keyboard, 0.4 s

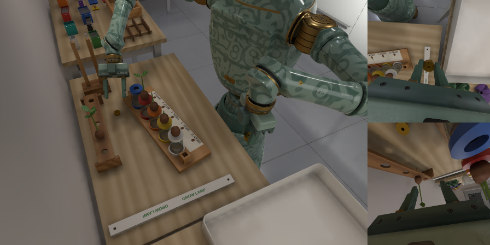R -275 670 718, 5 60 -80, 100 -1 6, 56. L 179 560 429, 0 100 0, 25 0 -97, 27. Base. Camera 821, -1 76 65, 100 1 0

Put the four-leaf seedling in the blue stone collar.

R> a46 f25 s64 k2 q4 L> x8
